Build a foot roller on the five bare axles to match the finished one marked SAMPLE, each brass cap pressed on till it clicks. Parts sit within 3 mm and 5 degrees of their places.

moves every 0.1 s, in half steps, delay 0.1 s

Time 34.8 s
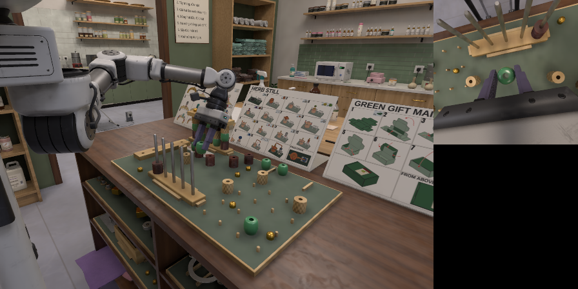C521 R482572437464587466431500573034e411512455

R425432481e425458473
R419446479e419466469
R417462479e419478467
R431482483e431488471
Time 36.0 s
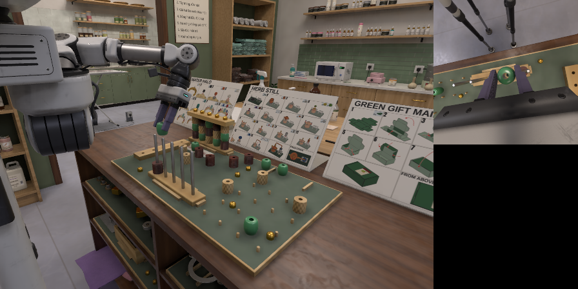C521 R456560430463586466431500573034e387505446

R500538500
R500558500
R502574500e503534514
R500584500e505538514
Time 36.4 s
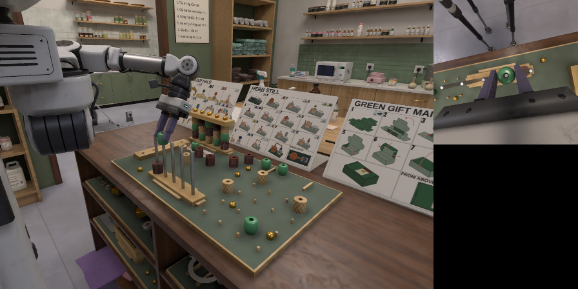C521 R456570430463586465431500572034e388512449

R500586500e505542514
R500582500e506542512
R500574500e506538510
R500554500e504530508
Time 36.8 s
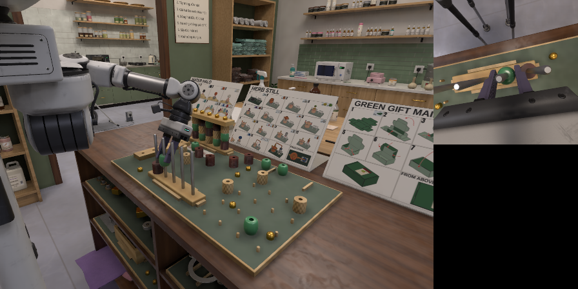C521 R456589430463586465431500572034e389521452

R500534500500500500510e504516504
R500516500500500500505e502508502
hold
hold
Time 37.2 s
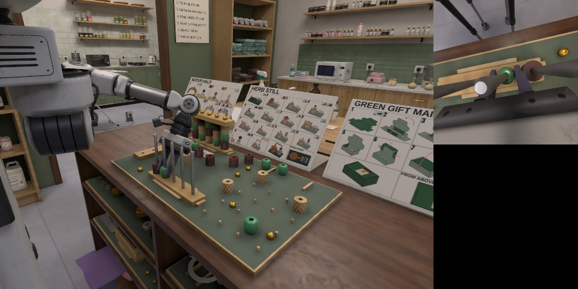C521 R456595430463586465431500573044e390523453

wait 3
R500500500
hold
hold
R512488510
